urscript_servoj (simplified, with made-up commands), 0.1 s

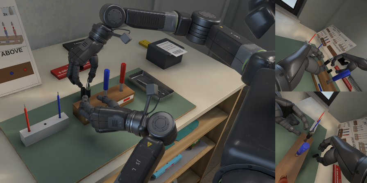R joints 101 36 -85 82 106 -62 -27, 585 -98 884, -1 0 -100, 36 93 0, 23, tips 15 28 125, 24 65 125, 7 66 125, -10 40 66, -21 39 59. L joints 47 8 -71 122 -42 -102 144, 492 -26 899, 85 -49 -21, -50 -87 -1, 25, tips 15 -26 125, 23 -67 126, 7 -67 126, -10 -40 66, -21 -39 60. Torso joints 176. Base. Camera 136 432 1376, 35 -72 -60, -85 -51 12
right: servoj([1.7555, 0.6328, -1.4789, 1.4271, 1.8442, -1.0853, -0.4664])
right: rq_move(194)
right: set_thumb([0.015, 0.028, 0.125])
right: set_index([0.024, 0.065, 0.125])
right: set_middle([0.007, 0.066, 0.125])
right: set_ring([-0.010, 0.040, 0.066])
right: set_little([-0.021, 0.039, 0.059])
left: servoj([0.8206, 0.1448, -1.2341, 2.1222, -0.7340, -1.7813, 2.5178])
left: rq_move(187)
left: set_thumb([0.015, -0.026, 0.125])
left: set_index([0.023, -0.067, 0.126])
left: set_middle([0.007, -0.067, 0.126])
left: set_ring([-0.010, -0.040, 0.066])
left: set_little([-0.021, -0.039, 0.060])
set_torso([0.176])
set_base([0.000, 0.000, 0.0000])

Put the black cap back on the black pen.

right: servoj([1.7416, 0.6301, -1.4799, 1.4186, 1.8390, -1.0770, -0.4767])
right: rq_move(195)
right: set_index([0.023, 0.065, 0.125])
right: set_ring([-0.010, 0.041, 0.065])
left: rq_move(186)
set_base([0.000, 0.000, 0.0003])
